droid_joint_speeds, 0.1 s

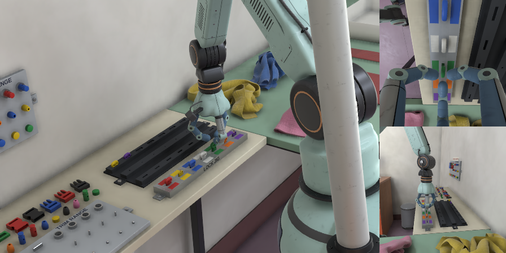R joints 41 36 112 10 25 -3, 324 -311 47, 0 -2 -100, 70 -72 1, 16, tips 0 -16 133, 14 8 133, -13 8 133. Torso joints 277. Base. Camera -176 1067 855, 34 -82 -46, -94 -34 -7

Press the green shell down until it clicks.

[0.01, -0.01, -0.01, 0.08, 0.04, -0.11, 0.89, 0.000, 0.000, 0.000, 0.000, 0.000, 0.000, 0.000, 0.000, 0.000, 0.000, 0.000, 0.000, 0.00]
